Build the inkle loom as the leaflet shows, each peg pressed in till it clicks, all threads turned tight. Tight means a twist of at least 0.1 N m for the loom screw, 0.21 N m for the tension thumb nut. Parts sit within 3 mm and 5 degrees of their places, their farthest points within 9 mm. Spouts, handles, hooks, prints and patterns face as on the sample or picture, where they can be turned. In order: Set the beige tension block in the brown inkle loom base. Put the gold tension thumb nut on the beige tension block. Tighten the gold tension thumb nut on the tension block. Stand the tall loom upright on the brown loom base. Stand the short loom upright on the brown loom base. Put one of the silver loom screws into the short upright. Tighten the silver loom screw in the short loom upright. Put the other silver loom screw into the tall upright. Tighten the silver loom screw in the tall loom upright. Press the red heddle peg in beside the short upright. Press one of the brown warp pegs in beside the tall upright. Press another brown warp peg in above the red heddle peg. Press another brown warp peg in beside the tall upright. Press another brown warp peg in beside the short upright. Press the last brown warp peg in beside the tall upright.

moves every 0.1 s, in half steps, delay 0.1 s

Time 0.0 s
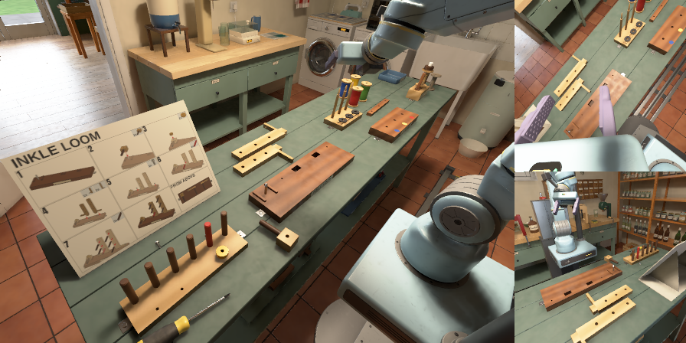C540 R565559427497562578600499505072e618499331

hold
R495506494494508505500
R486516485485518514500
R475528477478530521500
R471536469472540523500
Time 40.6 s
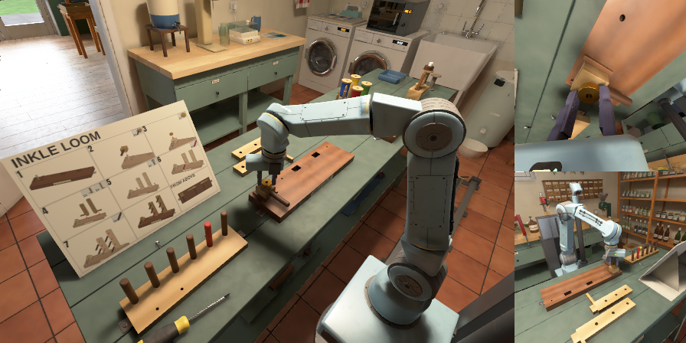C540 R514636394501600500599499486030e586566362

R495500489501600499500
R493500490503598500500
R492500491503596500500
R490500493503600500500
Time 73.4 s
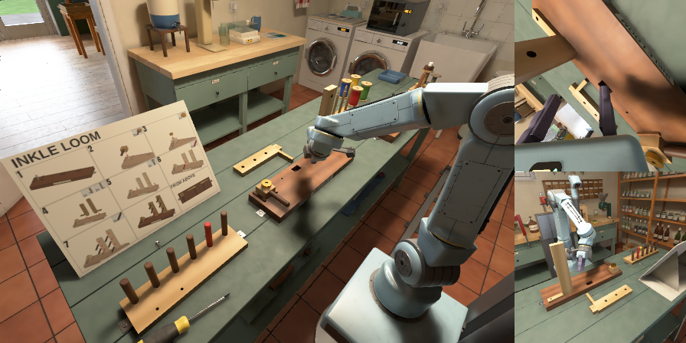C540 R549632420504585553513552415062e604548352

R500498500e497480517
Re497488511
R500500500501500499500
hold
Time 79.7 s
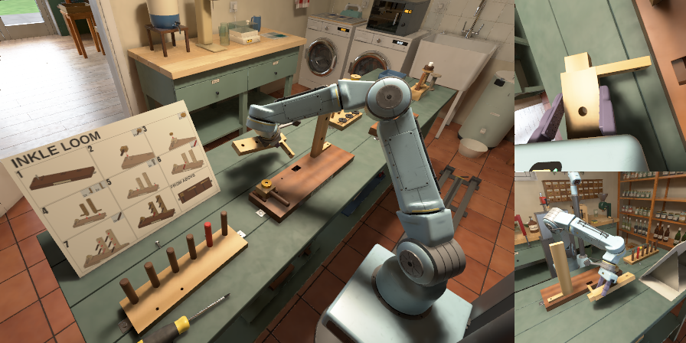C540 R521635446526581552549536420049e586569403

R505468482507526548500e558480495
R503472480506526547500
R505478479503526550500
R505482479501526548500
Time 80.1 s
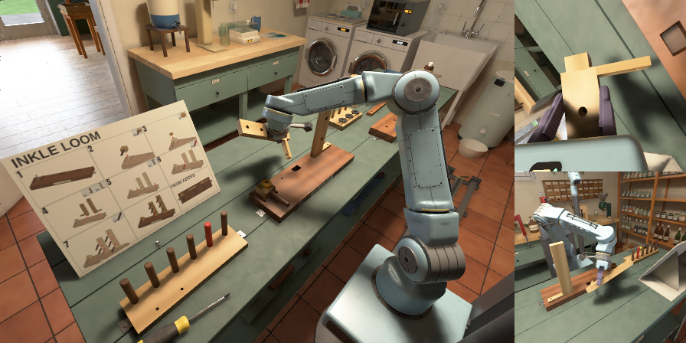C540 R522628442506585553516551416049e599565402

R508484476498528548500
R511488473497528549500e564496501
R515492472496526551500e566500504
R518494469494526549500e568502502
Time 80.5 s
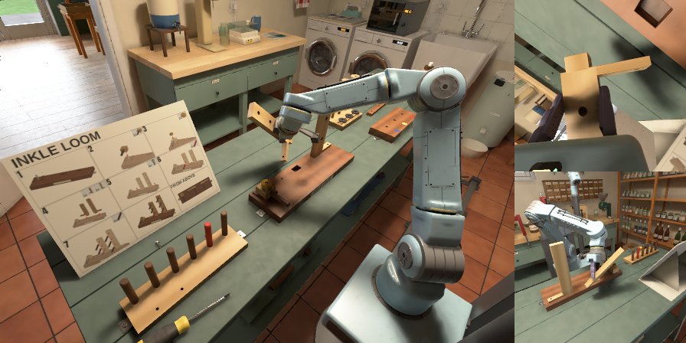C540 R524625437485583553480550416049e612563401

R520496465491526549500
R521498464489526549500
R522502465487524548500
R524504467486522546500
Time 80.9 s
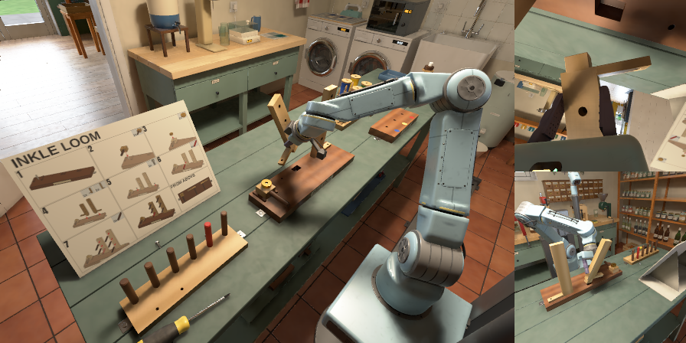C540 R528624429465578553448531420049e627565401

R521506470484522545500e560528520
R518512475486518538500
R512518481489512529500
R506520489494506517500
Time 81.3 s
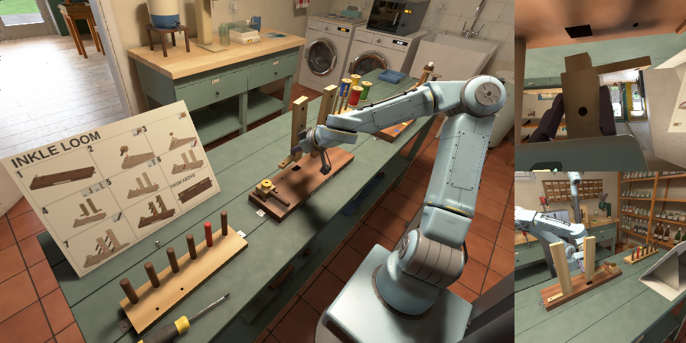C540 R533626423450570551432505427049e637571406

R503520497
R500516500
R500510500
R500506500
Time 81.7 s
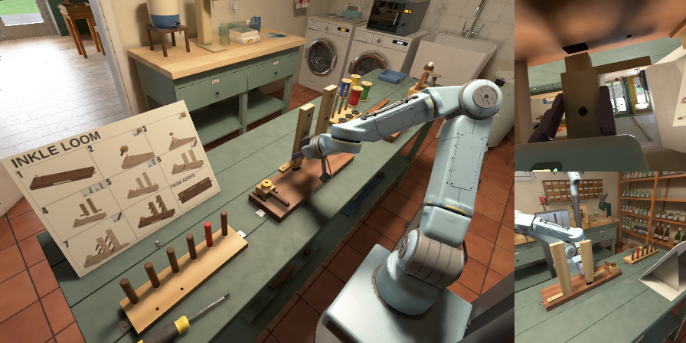C540 R533630422447568551431500428049e637572407

hold
hold
R500500500
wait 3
R501504501499502499500
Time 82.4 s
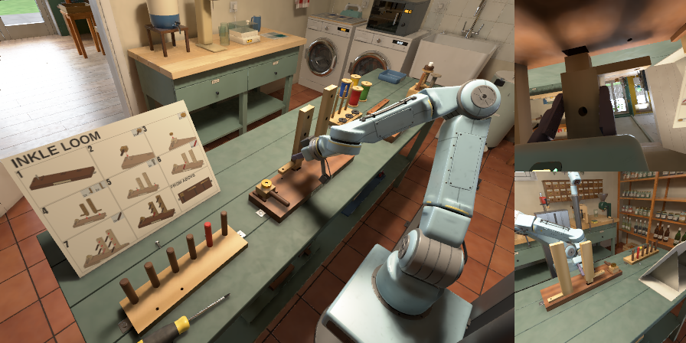C540 R533631422448568551431500428049e637572408

R504508502
R504510502499500499500
R501510501
R500512500
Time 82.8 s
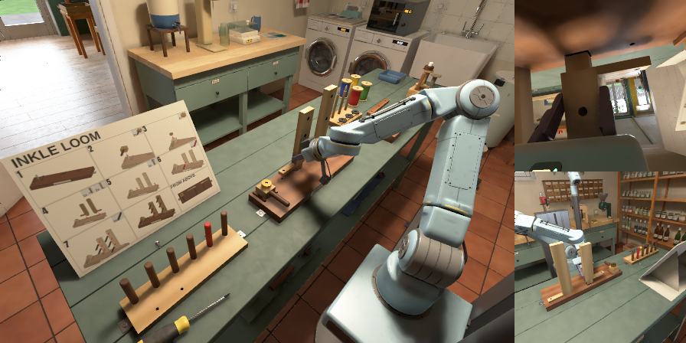C540 R534633423449570550430500428049e637573408

R500512500
hold
hold
hold
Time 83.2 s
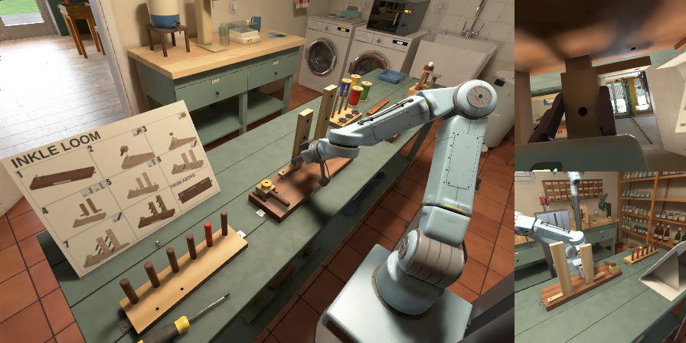C540 R533634422448569550430500428049e636573409

R501510499
R501518499
R500522500
R500522500
R501522501
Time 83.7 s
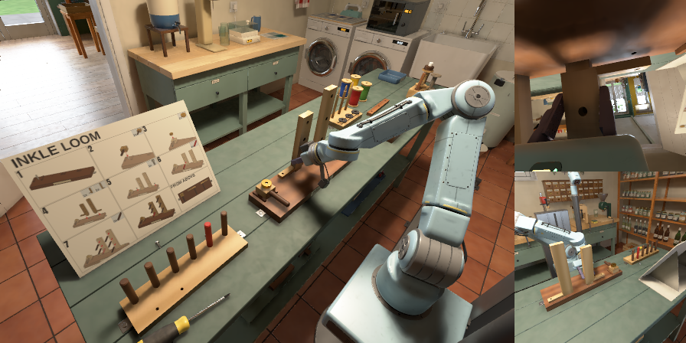C540 R533637422448569551430501428049e635574410

R500522503
R497520503
R497516503
R497516503
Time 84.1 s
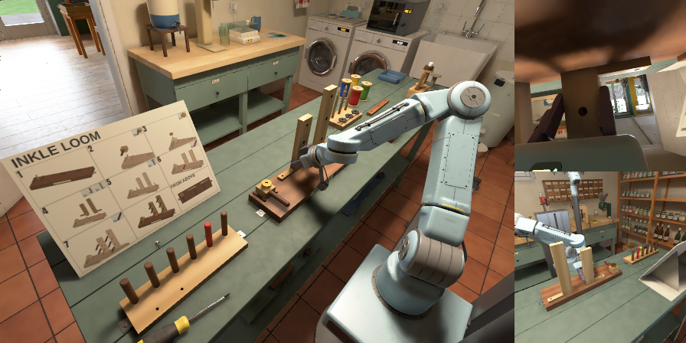C540 R533639423448569551430500428049e634575411

hold
hold
R499508501
R500500500496500498512
hold
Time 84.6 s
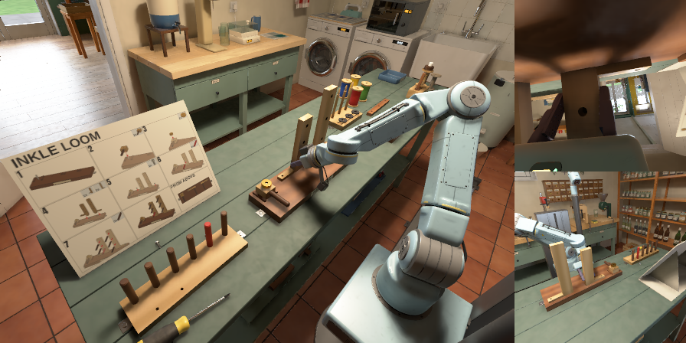C540 R533639423448569551430500428049e635575411

hold
hold
R503496497
R512482486
